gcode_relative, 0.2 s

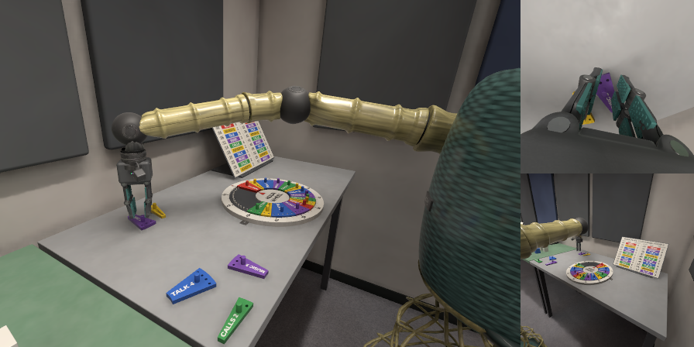R 926 163 56, -1 1 -100, 77 64 0, 28. Camera 353 645 417, 36 -87 -33, -92 -40 5

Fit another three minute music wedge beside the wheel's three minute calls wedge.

G91 G1 X0.8 Y1.0 Z-0.6 A0.1 B0.4 C0.4 S27.8
